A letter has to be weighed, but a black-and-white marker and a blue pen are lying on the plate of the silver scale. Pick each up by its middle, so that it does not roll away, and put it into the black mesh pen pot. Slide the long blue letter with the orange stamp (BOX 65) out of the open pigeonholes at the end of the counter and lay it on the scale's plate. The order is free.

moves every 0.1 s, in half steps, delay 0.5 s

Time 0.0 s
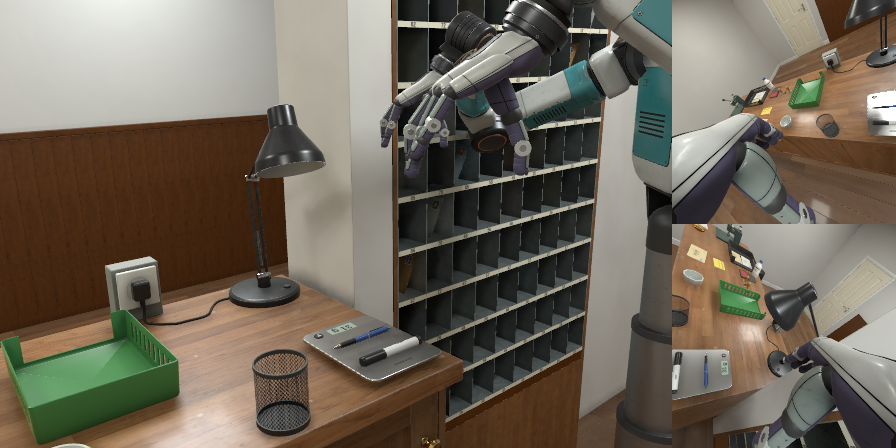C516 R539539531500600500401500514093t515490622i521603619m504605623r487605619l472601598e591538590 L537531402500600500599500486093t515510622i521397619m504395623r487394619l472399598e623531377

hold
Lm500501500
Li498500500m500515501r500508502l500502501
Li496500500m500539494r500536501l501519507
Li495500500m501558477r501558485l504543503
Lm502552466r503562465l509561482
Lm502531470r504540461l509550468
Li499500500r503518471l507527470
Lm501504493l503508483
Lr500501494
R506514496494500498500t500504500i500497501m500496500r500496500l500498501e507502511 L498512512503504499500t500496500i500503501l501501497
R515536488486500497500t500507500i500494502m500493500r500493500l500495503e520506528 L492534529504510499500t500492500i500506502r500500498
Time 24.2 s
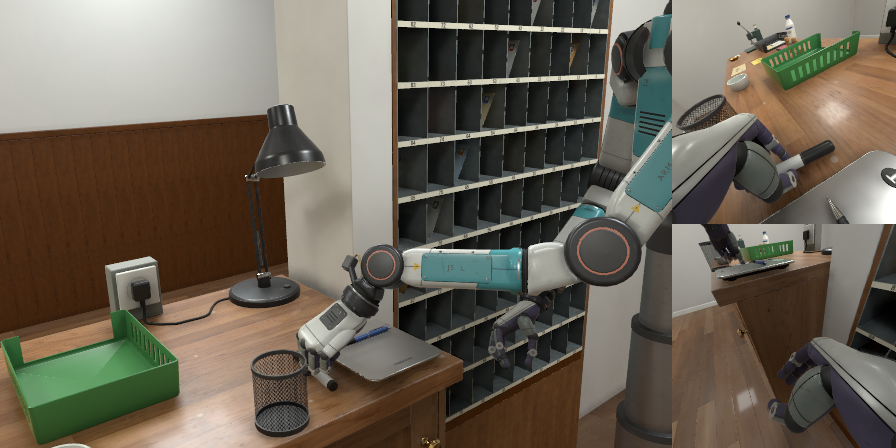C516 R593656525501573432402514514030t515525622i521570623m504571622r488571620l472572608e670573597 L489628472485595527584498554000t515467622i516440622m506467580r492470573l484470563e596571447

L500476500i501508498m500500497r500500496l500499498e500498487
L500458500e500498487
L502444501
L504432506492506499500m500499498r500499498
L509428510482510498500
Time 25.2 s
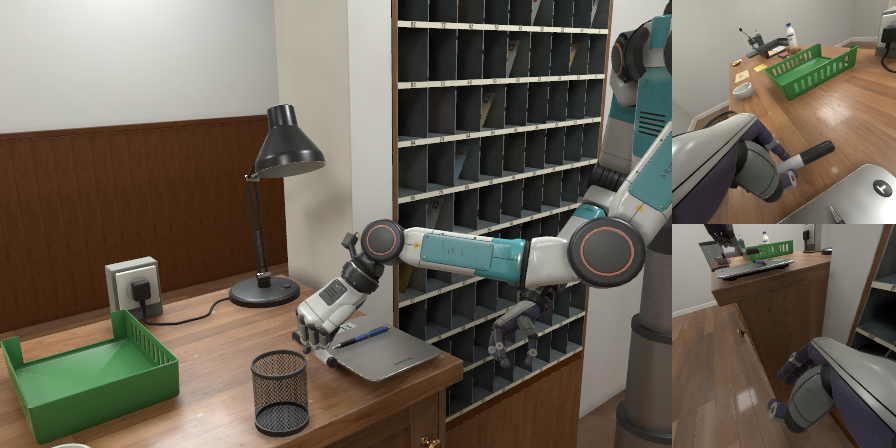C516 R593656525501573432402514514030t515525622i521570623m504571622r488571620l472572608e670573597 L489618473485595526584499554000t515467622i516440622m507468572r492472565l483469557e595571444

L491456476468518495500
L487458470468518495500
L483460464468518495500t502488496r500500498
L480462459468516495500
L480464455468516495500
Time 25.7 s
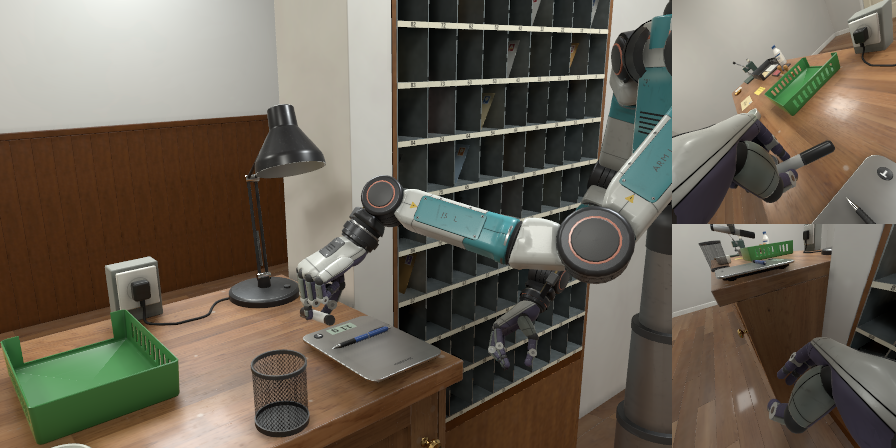C516 R593656525501573432402514514030t515525622i521570623m504571622r488571620l472572608e670573597 L491602473490600499592510537000t515467622i516440622m507468570r492471565l483469557e591567442

L478468452468516495500
L478472452466514495500e481468476
L482476454466514495500
L484480454466514495500
L488486456466512495500
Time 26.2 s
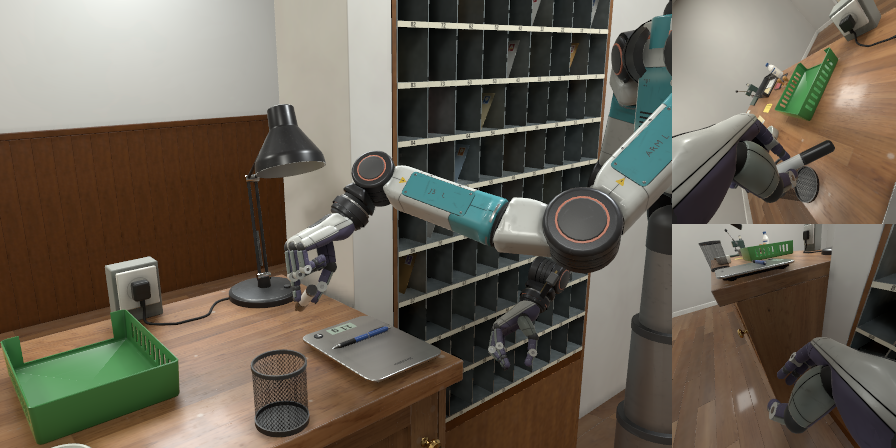C516 R593656525501573432402514514030t515525622i521570623m504571622r488571620l472572608e670573597 L487590463492595470597514517000t515466622i516440622m507468570r492471564l483469556e584560438

L489490458466512495500
L491494465465512496500
L496498469465510496500
L501502473468508495500
L503504478470508494500
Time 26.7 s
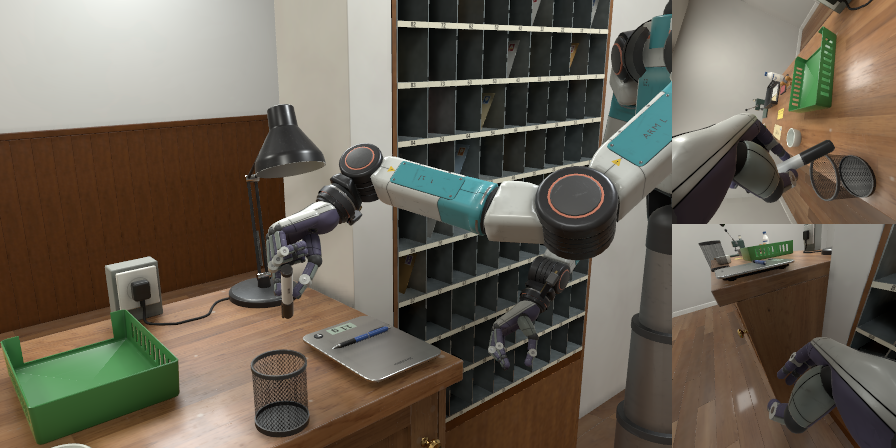C516 R593656525501573432402514514030t515525622i521570623m504571622r488571620l472572608e670573597 L481583450490581442599511499000t515466622i516440622m507468570r492471564l483469556e580553432

L503504484476506496500
L501502490484504497500
L501502496492502499500
hold
hold
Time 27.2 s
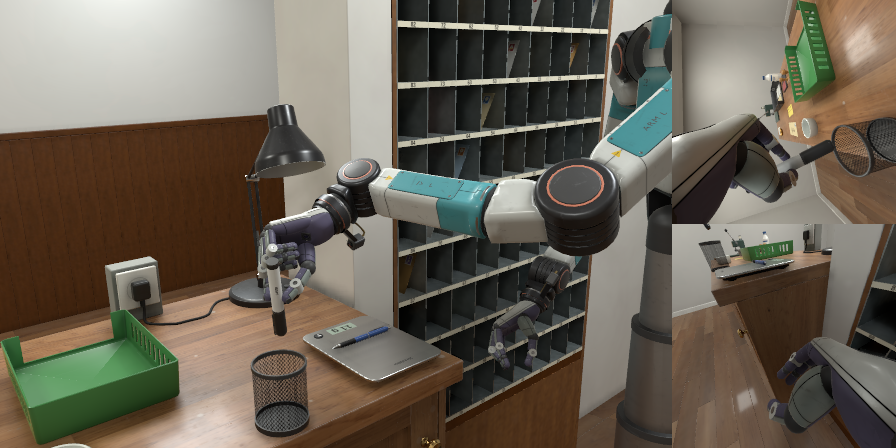C516 R593656525501573432402514514030t515525622i521570623m504571622r488571620l472572608e670573597 L479581439487559421599505487000t515466622i516440622m507468570r492471564l483469556e579550429

hold
L502518501
L501540503
L501554504
L502558505
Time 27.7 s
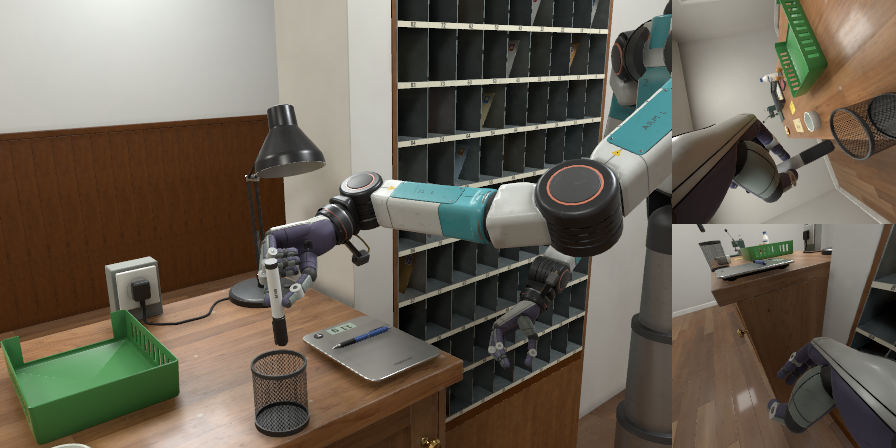C516 R593656525501573432402514514030t515525622i521570623m504571622r488571620l472572608e670573597 L480582436485548414599500483000t515466622i516440622m507468570r492471564l483469556e579550428

L502558505
L502552505
L501542504
L501530503t502491497i501505499
L502518501t500497499i500502500r500500499
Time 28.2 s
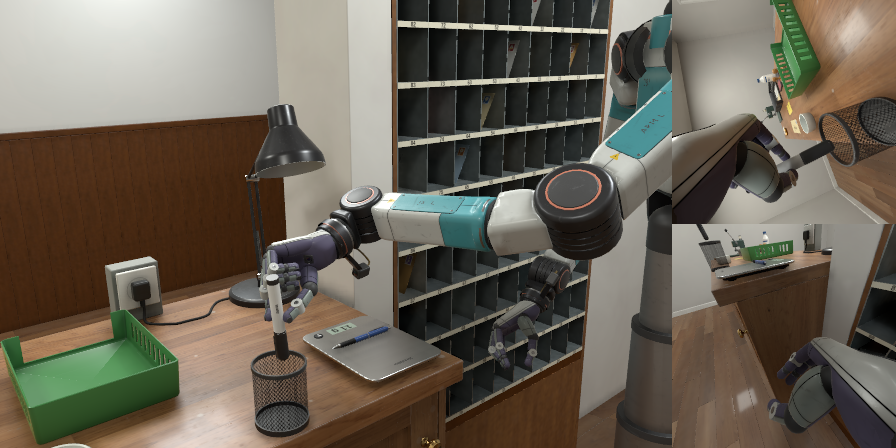C516 R593656525501573432402514514030t515525622i521570623m504571622r488571620l472572608e670573597 L480587437485548414599500483000t515466622i516440622m507468570r492471564l483469556e580552431

L501510498t500501500i500499500r500500501
L500504500r499500500
Lt500501500i500499500r500500499
Lt500501500i500499500r500500499
Lt500503500i499497501
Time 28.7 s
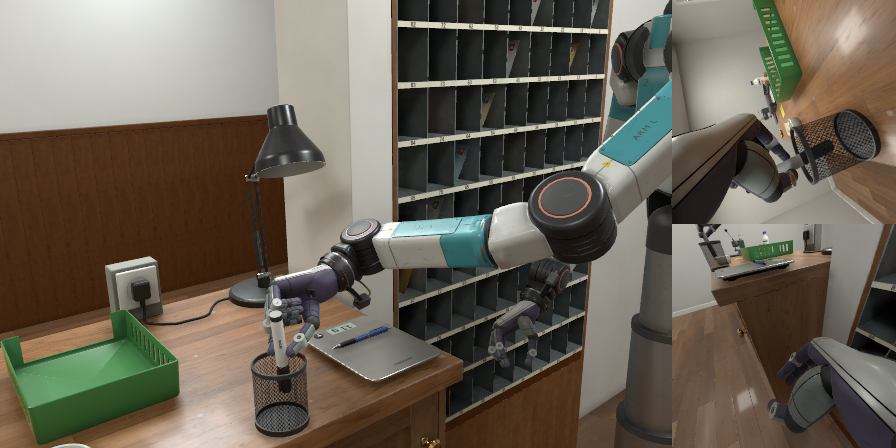C516 R593656525501573432402514514030t515525622i521570623m504571622r488571620l472572608e670573597 L480602438485548414599500483000t515467622i516440622m507468570r492471564l483469556e580556436

Lt500506500i499493501m500500504r500500503l500500504
L502490507m500499507r500501505l500500505
L504474518t500503500m500498512r499498509l500500510
L507460530r499498507l500500505e492490497
L507454536m499498506r499499504l500500506e490488499
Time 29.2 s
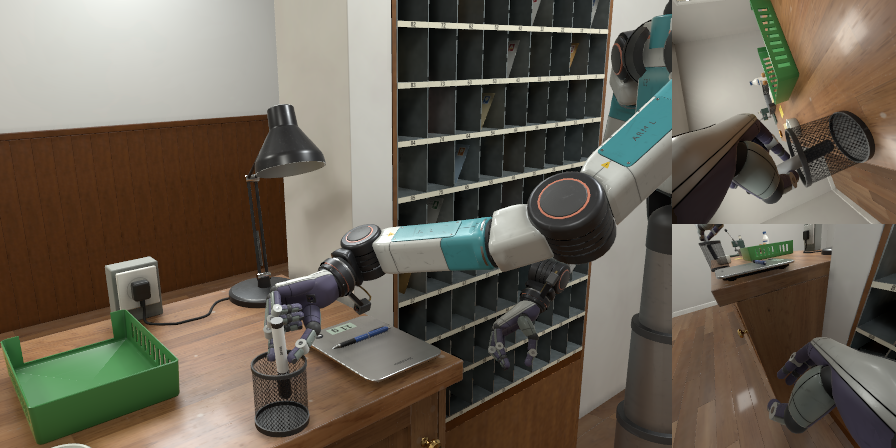C516 R593656525501573432402514514030t515525622i521570623m504571622r488571620l472572608e670573597 L480603438485548414599500483001t515469622i516438622m507468570r492471564l483469557e581556437

L505456534m499499503r500499503l500500504
L505466527m500499503r500499503
L502476518m500499503r500499503
Lm500499503l500499502
hold
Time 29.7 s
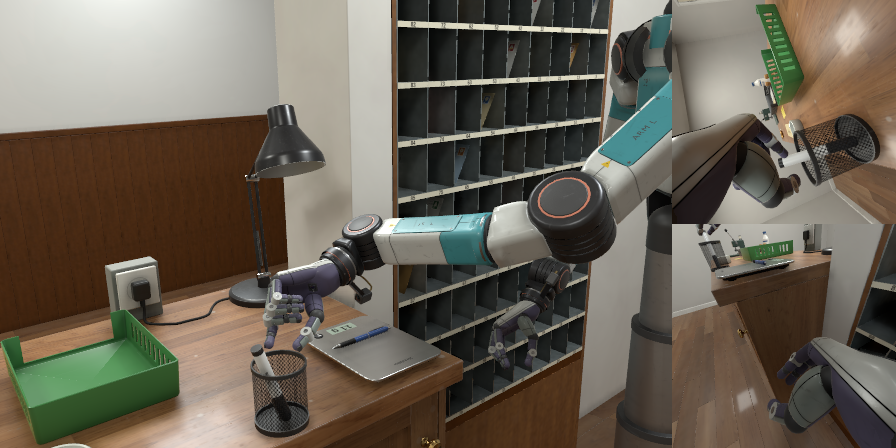C516 R593656525501573432402514514030t515525622i521570623m504571622r488571620l472572608e670573597 L481599442485548414599500483011t515474622i515431623m507466581r492470573l483469564e580555437

hold
L502498501t500501500i500499500l500499501
L502498501t500507501i500491500
Lt500520502i500479499
Lt500530501i500471497
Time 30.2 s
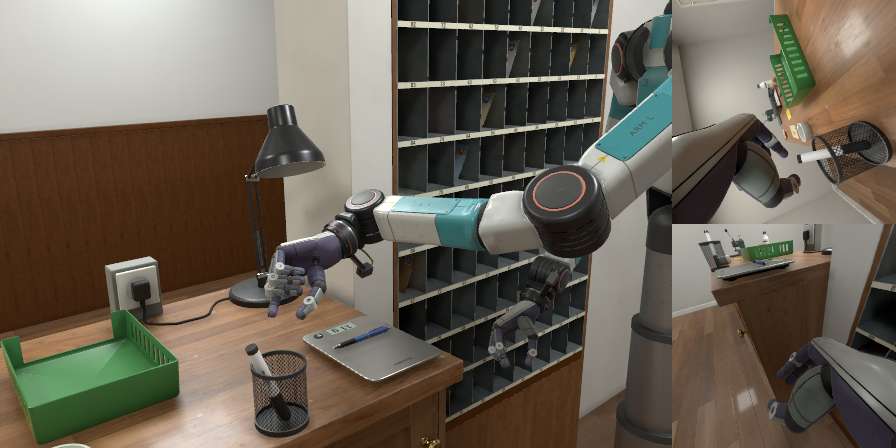C516 R593656525501573432402514514030t515525622i521570623m504571622r488571620l472572608e670573597 L481591448485548414599500483012t515474622i515431623m506464585r492469577l482469568e579554437

Lt500529499i501474495l500500501
hold
hold
hold
hold
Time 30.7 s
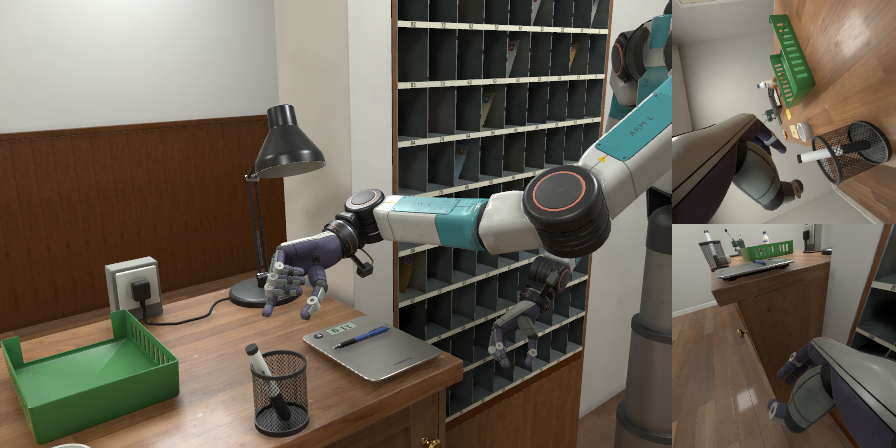C516 R593656525501573432402514514030t515525622i521570623m504571622r488571620l472572608e670573597 L482591448485548414599500483030t515486624i515417623m506464586r492469578l482468570e579554437

L504504518508504494500t500497500i500503501
L508508537515506488500t500493500i500506502
L512508551522510484500t500491500i499509503
L513510555527512482500t500490500i499510503
L513512553527512482500t500491497i499510498
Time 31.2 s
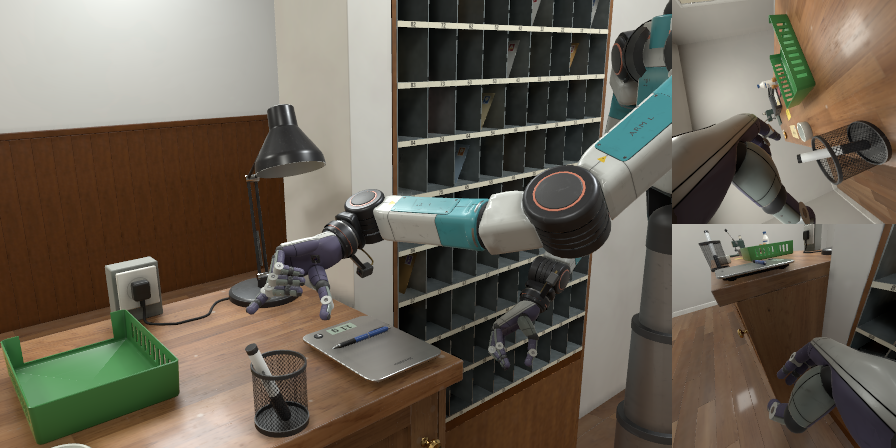C516 R593656525501573432402514514030t515525622i521570623m504571622r488571620l472572608e670573597 L482591448485548414599500483065t515510622i516396619m506464586r492469578l482468570e579554437

L513510549527512482500t500489491i500511492
L512510544530514481500t500490488i501511486
L511510542530514481500t500492488i502510485
L511508536529514483500t501492491i502510490
L510508533529514483500t501491494i501510496
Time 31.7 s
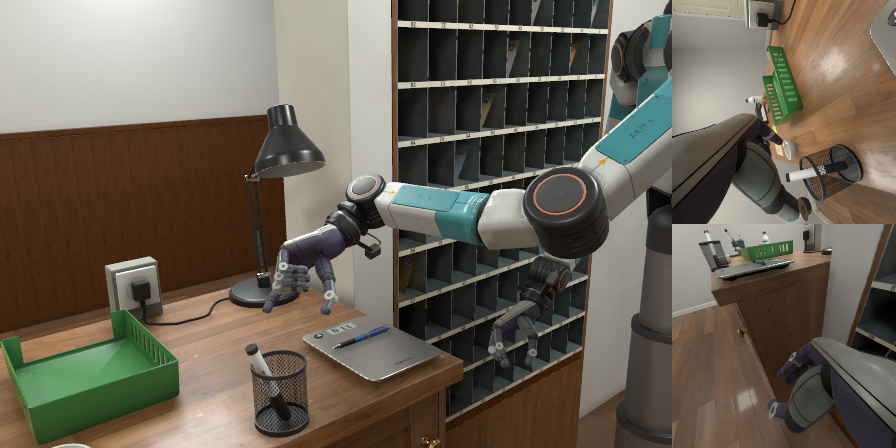C516 R593656525501573432402514514030t515525622i521570623m504571622r488571620l472572608e670573597 L484594460486565425596492474049t515499622i515407621m506464586r492469578l482468570e579555438

L512508527529514483500t502490495i501509499
L512508525529514483500t501490497i500505500
L511510523529514483500t500496499i500503500
L512510521529514483500i500501500
L514508520529514483500t500499500i501503499m500500499r500500498l501500499
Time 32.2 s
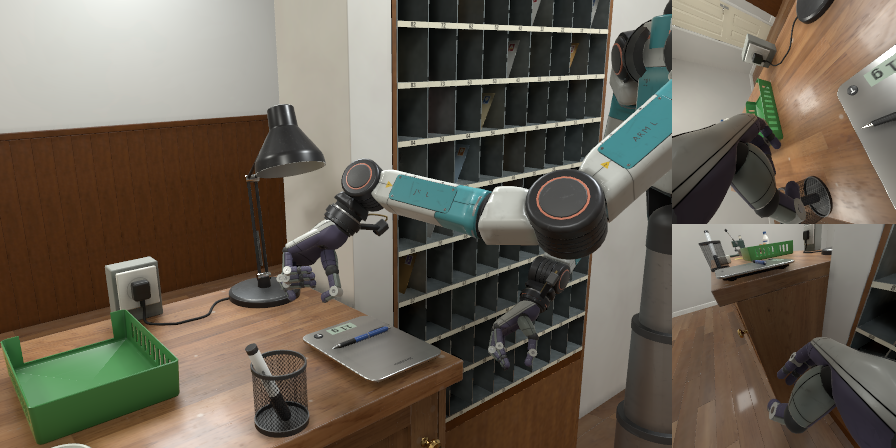C516 R593656525501573432402514514030t515525622i521570623m504571622r488571620l472572608e670573597 L488598472491584447590484459026t516484607i517424605m506464586r492469578l482468570e579555439

L515508518529514484500t500501500i500501500m500499500r499500500l500499501
L516510516529514484500t501499500
L518512515529516483500t500498499i500502499m500500499r500500499l501500500
L519512517531516483500t500499500i500500501m500500501r501500500l501500500
L522512516531514485500t500499500i500502500r500500499
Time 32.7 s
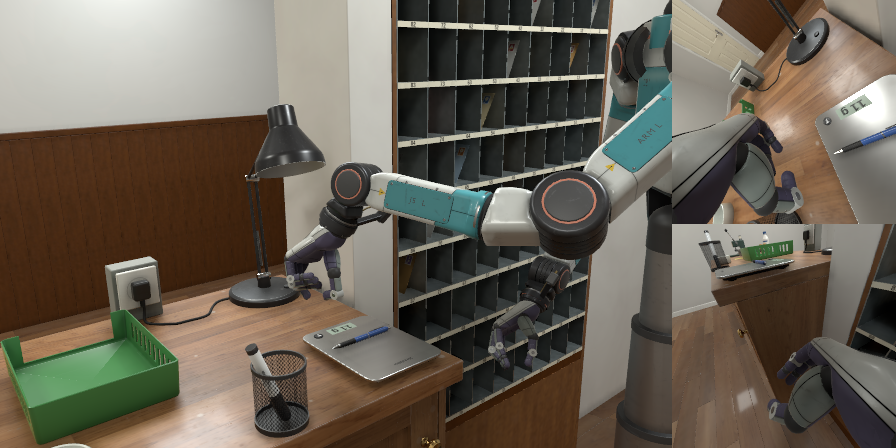C516 R593656525501573432402514514030t515525622i521570623m504571622r488571620l472572608e670573597 L491601479499595470581483444013t517475604i517431605m506464586r492469578l482468570e580555438

L525512515531514485500i500499500
L526516515528514486500
L530534519523512489500i500499500
L533552522517508493500
L528550518
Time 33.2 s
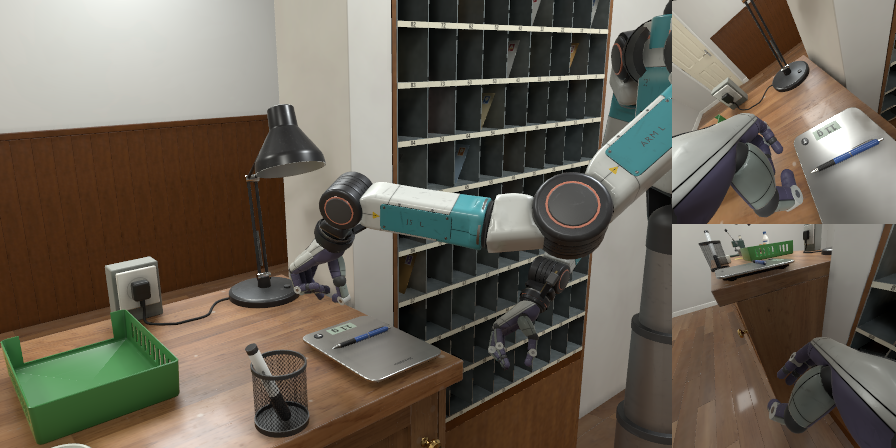C516 R593656525501573432402514514030t515525622i521570623m504571622r488571620l472572608e670573597 L496604485514599500569490428011t517474604i518432605m506464586r492469578l482468570e580556438

L519538513503500499500
L509520505
hold
hold
L500498500
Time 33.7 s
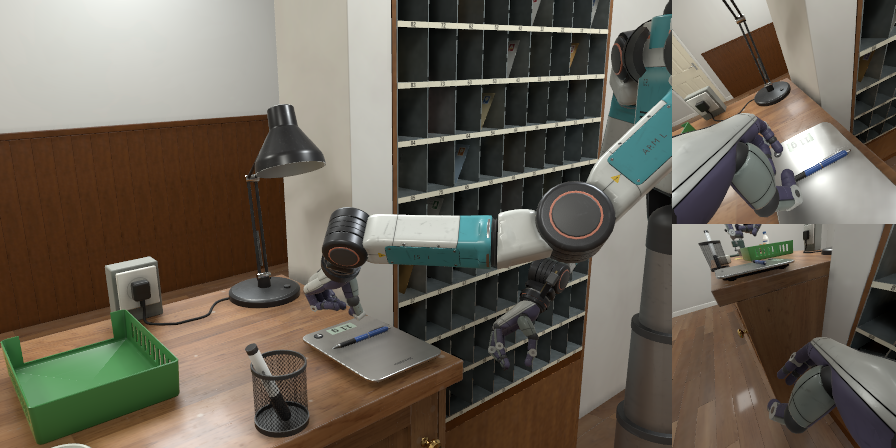C516 R593656525501573432402514514030t515525622i521570623m504571622r488571620l472572608e670573597 L504612491524595518560500420011t517473604i518432605m506464587r491469578l482468570e582559440

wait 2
L511512510
L523524519
L525532519
L518534515
L510532508
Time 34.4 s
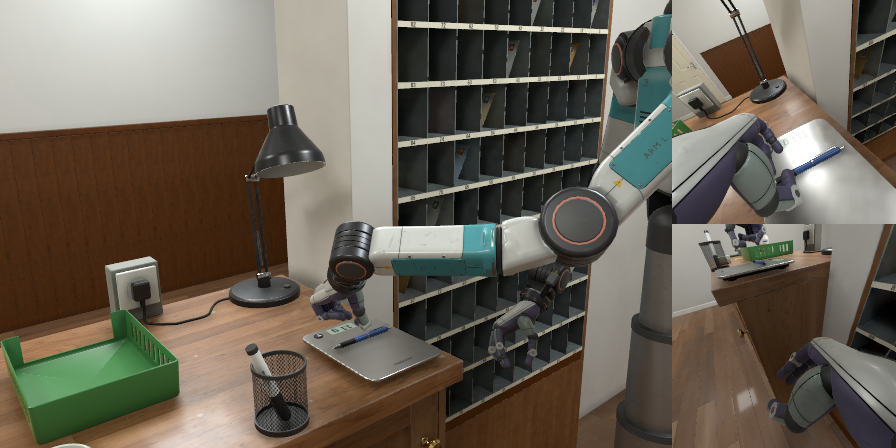C516 R593656525501573432402514514030t515525622i521570623m504571622r488571620l472572608e670573597 L506617492525595519560500420011t517473604i518432605m506464587r491469578l482468570e584561442

L504530501
L501522498
L500516500
L500508500
hold
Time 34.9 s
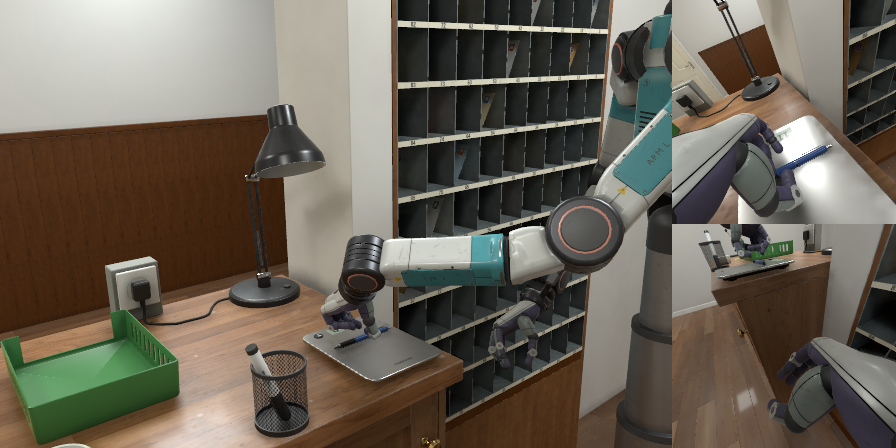C516 R593656525501573432402514514030t515525622i521570623m504571622r488571620l472572608e670573597 L511624496525595519560500420011t517473604i518432605m506464587r491469578l482468570e587564443

hold
Lt500497500i500502500
Lt500495500i500504500
hold
Li500504500
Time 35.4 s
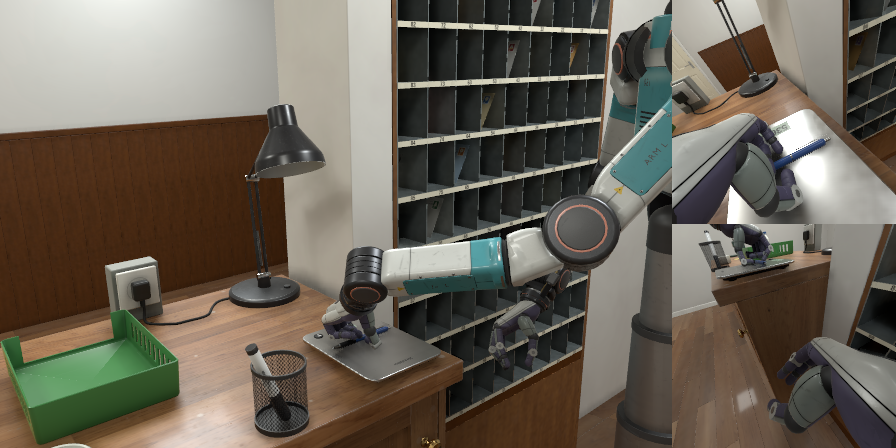C516 R593656525501573432402514514030t515525622i521570623m504571622r488571620l472572608e670573597 L511628496524595519560501420010t518473604i518433604m506464587r491469578l482468570e587564445

Lt499498501i500504500
Lt499498501i500504500
Lt499498501i500504500
Lt500497501i501504500
Lt500496501i501504499
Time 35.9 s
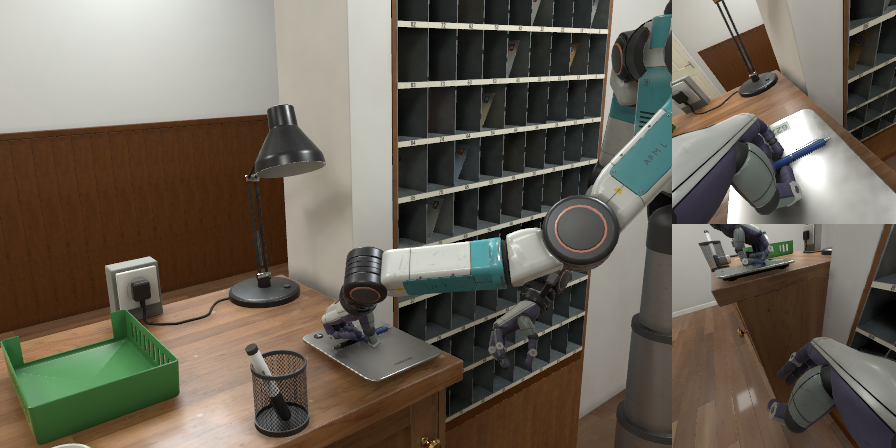C516 R593656525501573432402514514030t515525622i521570623m504571622r488571620l472572608e670573597 L511628496524595519560501420005t518470603i518436604m506464587r491469578l482468570e587564445

Li501505499
Lt499496501i500505499
Lt499500500i500502499m500500499
Lt500498498i501503497m500502496r500501496l501500497
Ll502501496
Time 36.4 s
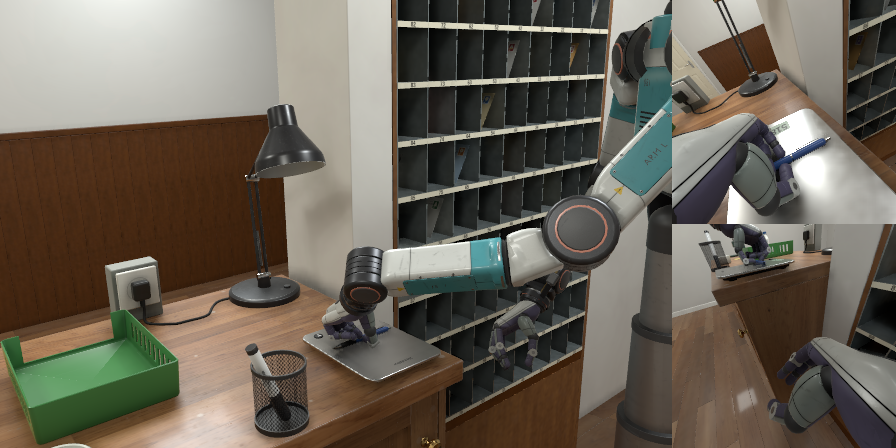C516 R593656525501573432402514514030t515525622i521570623m504571622r488571620l472572608e670573597 L511628496524595519560500420000t518466603i519442604m506464587r491469578l482468570e587564445

Lt500496499i501504498m500502496r500501496
Lm500502496r500501496l502501496
Lm500502496r500501496l501501496
Lm500501496r500501496
Lt499498499m500501496r500501496l501500497
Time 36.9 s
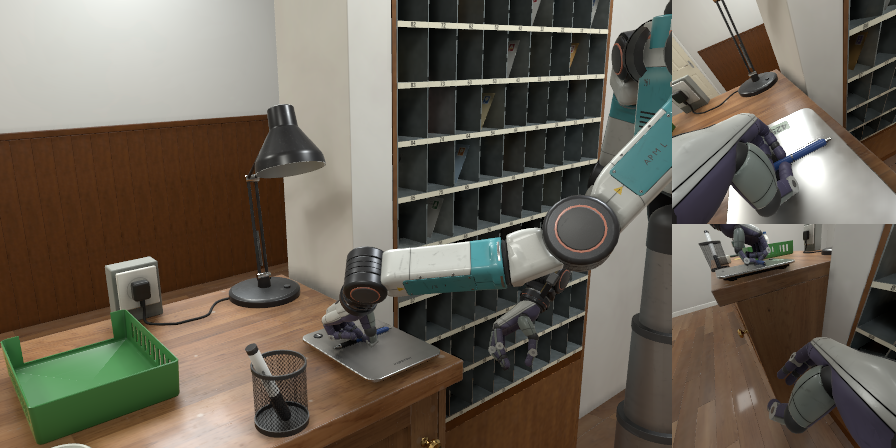C516 R593656525501573432402514514030t515525622i521570623m504571622r488571620l472572608e670573597 L511628496524595519560500420000t519464603i520444603m506465585r491469576l482468568e587564445

L501500498m500501496r500501496
L503488499
L503472499m500500497r500500496l500499498
L500456500t500499499r500500497l500499500
L498442495497502503500i500503498m500499500r500499498l500499502
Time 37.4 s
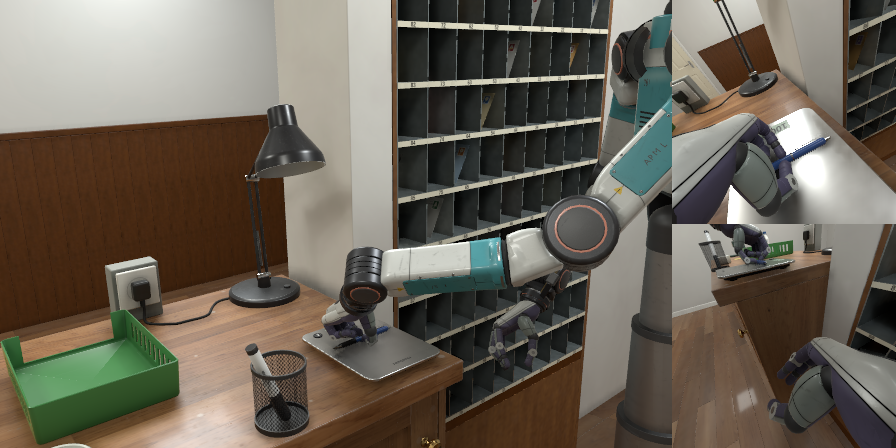C516 R593656525501573432402514514030t515525622i521570623m504571622r488571620l472572608e670573597 L511628496524595519560500420000t519463603i520444604m506467579r491471571l483470562e587564445

L492432487492504510500m500499502r500499500e500490462
L485436476488504517500m500499503r500499501l501500503
L478448465483504524500l501500503
L476458460482506528500
L474460459481506530500
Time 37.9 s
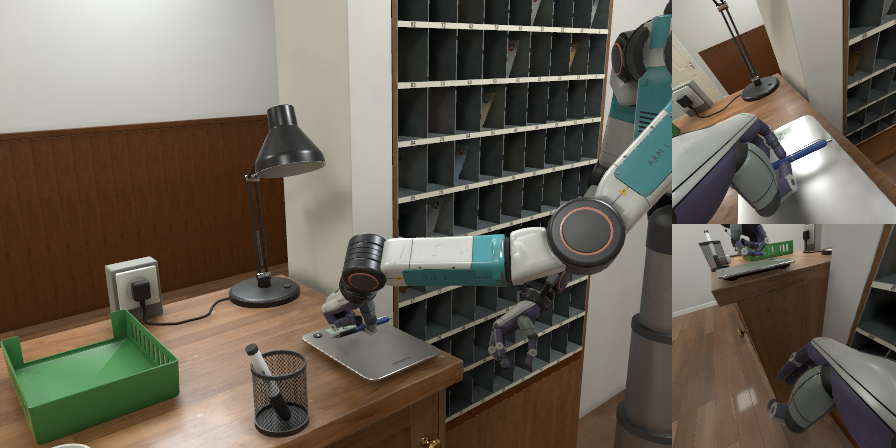C516 R593656525501573432402514514030t515525622i521570623m504571622r488571620l472572608e670573597 L511621496524595518560500420000t518463604i520444604m506468574r492471568l483469559e588564443

L473458461481504530500
L471456460481504530500
L472454459481504530500
L473456457481502530500
L473460457481502531500
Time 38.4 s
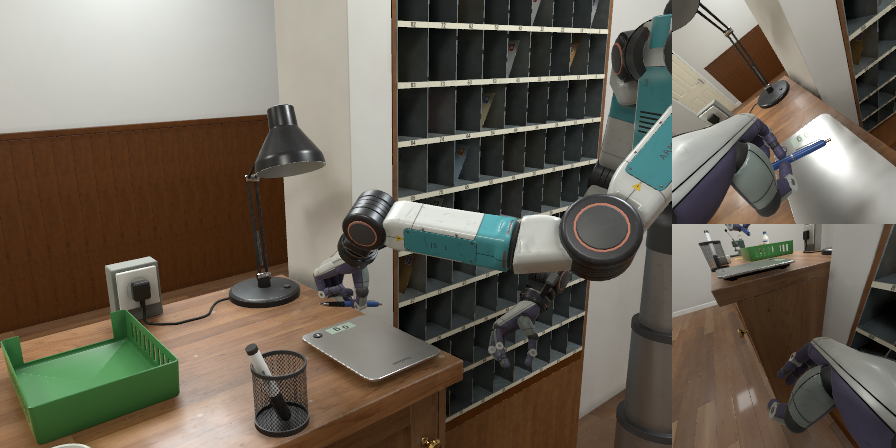C516 R593656525501573432402514514030t515525622i521570623m504571622r488571620l472572608e670573597 L505607487504600504557501418000t518463604i519444604m507467577r492470570l483469562e588562433

L473464457481502531500
L473468455481500530500
L473472455481500530500
L474476453481502531500
L474482453481502531500
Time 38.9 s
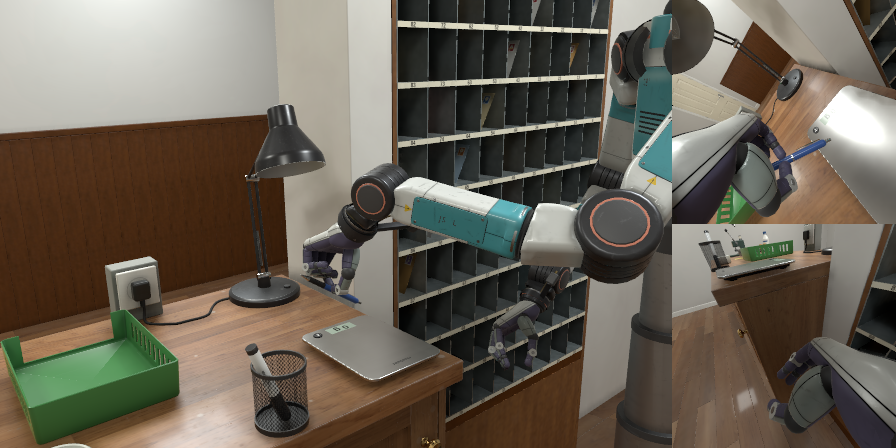C516 R593656525501573432402514514030t515525622i521570623m504571622r488571620l472572608e670573597 L496595475476596486554502416000t518463604i519444604m507467577r492470570l483469562e589559424

L476486452481500530500
L476488452481500530500
L475492451479500531500
L476496452479502531500
L478498452481502530500
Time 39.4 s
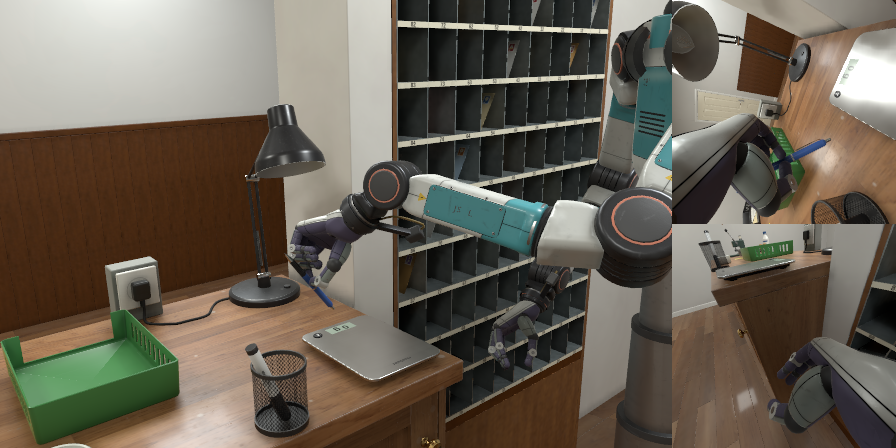C516 R593656525501573432402514514030t515525622i521570623m504571622r488571620l472572608e670573597 L487587462449581471552502415000t518463604i519444604m507467577r492470570l483469562e592557417

L480500453482500528500
L483502463486500523500
L488502475490502516500
L493500483494500511500
hold
